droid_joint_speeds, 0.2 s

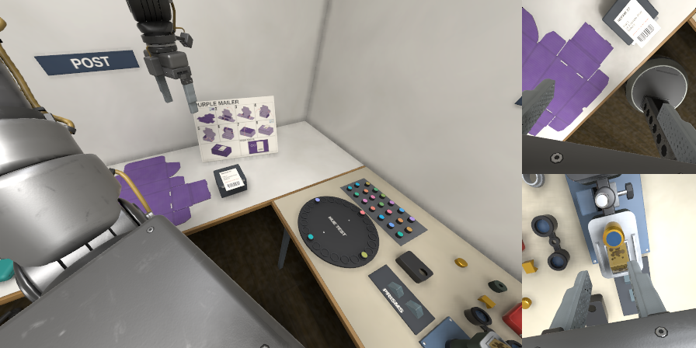R joints 120 50 -120 131 -73 10 -74, 411 -327 1026, 1 0 -100, -88 48 -1, 39. L joints -3 142 2 102 -73 50 112, 371 529 1269, 0 0 -100, 0 -100 0, 110. Torso joints 764. Base. Head 37 44. Camera 115 50 1464, 58 43 -69, 60 -80 0

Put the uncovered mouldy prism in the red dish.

[-0.16, -0.01, -0.01, 0.16, 0.06, -0.21, 0.16, 0.65, 0.01, -0.01, -0.01, 0.00, 0.00, 0.00, -0.01, 0.00, 0.001, 0.000, 0.000, 0.00, 0.00, 0.00]
